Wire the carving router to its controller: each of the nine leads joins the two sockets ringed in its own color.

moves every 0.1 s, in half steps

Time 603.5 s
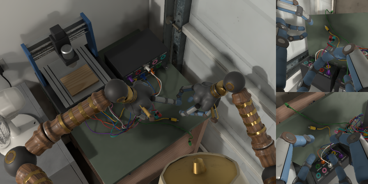C560 R544832422442581507435449557062t500459679i541500679m500541679r460500679e627831340 L506809414542586530491537407000t500514662i623500675m500498662r384500677e391780341

R455496483468506541500
R460496483470508535500
R475498489481504521500 L499498498
R494498496495502509500
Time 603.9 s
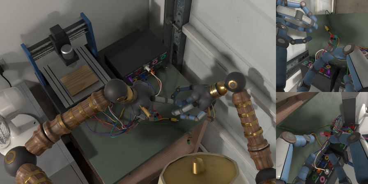C560 R536832419426567496449448568062t500459679i541500679m500541679r460500679e622835337 L505809414543586530491537407000t500514662i623500675m500498662r384500677e391780341

hold
hold
R501498497
hold
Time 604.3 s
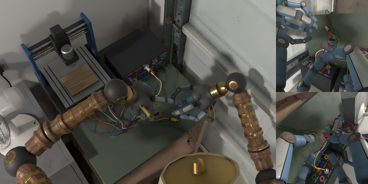C560 R536831419426567496449448568062t500459679i541500679m500541679r460500679e621835337 L505809414543586530491537407000t500514662i623500675m500498662r384500677e391780341

R501500497 L501498497
R503500497
hold
R501498497
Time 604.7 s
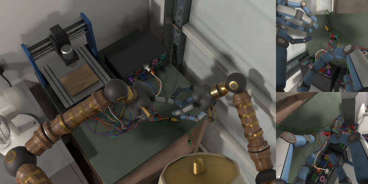C560 R537832419426567496449448568062t500459679i541500679m500541679r460500679e621836336 L505809414543586530491537407000t500514662i623500675m500498662r384500677e391780341

hold
hold
hold
hold
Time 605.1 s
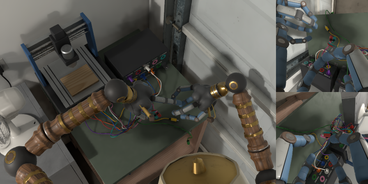C560 R537832419426567496449448568062t500459679i541500679m500541679r460500679e621836336 L505809414543586530491537407000t500514662i623500675m500498662r384500677e391780341

hold
hold
hold
hold
